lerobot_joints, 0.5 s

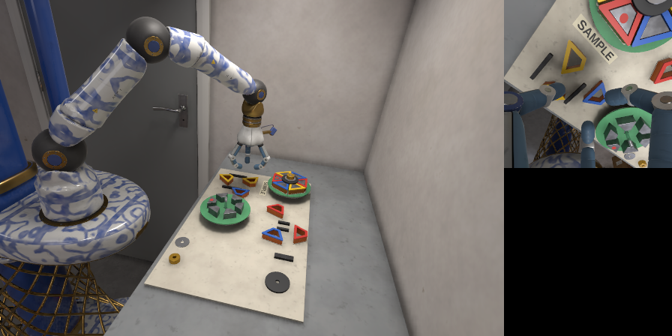R joints -29 35 14 86 -10 60 121, 459 326 105, -1 -1 -100, 27 -96 1, 52, tips 0 -40 143, 27 16 133, -27 16 133. Torso joints 525. Base. Camera 624 -524 561, -15 87 -47, 97 21 8
{"j1.pos": -29.5, "j2.pos": 35.3, "j3.pos": 14.4, "j4.pos": 86.4, "j5.pos": -9.7, "j6.pos": 60.1, "j7.pos": 120.7, "grip.pos": 37, "thumb_x.pos": 0.0, "thumb_y.pos": -40.2, "thumb_z.pos": 142.9, "index_x.pos": 26.8, "index_y.pos": 15.6, "index_z.pos": 133.2, "middle_x.pos": -27.4, "middle_y.pos": 15.7, "middle_z.pos": 133.5, "t1.pos": 525.4, "forward.pos": 0.0, "left.pos": 0.0, "turn_left.pos": 0.0}

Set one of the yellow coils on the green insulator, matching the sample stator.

{"j1.pos": -32.6, "j2.pos": 44.4, "j3.pos": 15.5, "j4.pos": 79.8, "j5.pos": -13.2, "j6.pos": 57.8, "j7.pos": 113.2, "grip.pos": 30, "thumb_x.pos": 0.0, "thumb_y.pos": -32.4, "thumb_z.pos": 134.8, "index_x.pos": 24.6, "index_y.pos": 14.6, "index_z.pos": 132.3, "middle_x.pos": -25.1, "middle_y.pos": 14.0, "middle_z.pos": 132.8, "t1.pos": 525.4, "forward.pos": -0.1, "left.pos": -0.2, "turn_left.pos": 0.0}
